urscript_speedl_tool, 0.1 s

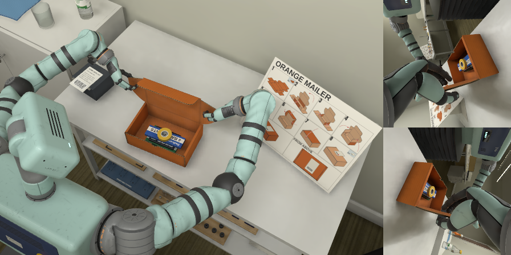R 78 1059 759, -33 71 62, -89 0 -46, 21, tips 13 24 104, 18 55 105, 3 59 105. L -211 1058 893, 69 70 15, -21 0 98, 26, tips 13 -20 104, 18 -59 105, 3 -60 105. Base. Camera 1989, 0 84 55, 100 0 0

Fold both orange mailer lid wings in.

speedl(in_tool([0.003, 0.004, -0.001, 0.08, 0.02, 0.09]), a=5) # right
rq_move(207) # right
set_thumb([0.000, 0.000, 0.000]) # right
set_index([0.000, -0.010, 0.001]) # right
set_middle([0.000, -0.012, 0.002]) # right
speedl(in_tool([0.003, -0.002, 0.002, -0.08, 0.01, -0.09]), a=5) # left
rq_move(191) # left
set_thumb([-0.004, 0.031, 0.015]) # left
set_index([0.000, -0.012, 0.012]) # left
set_middle([-0.004, 0.008, 0.009]) # left
set_base([0.000, 0.000, 0.00])
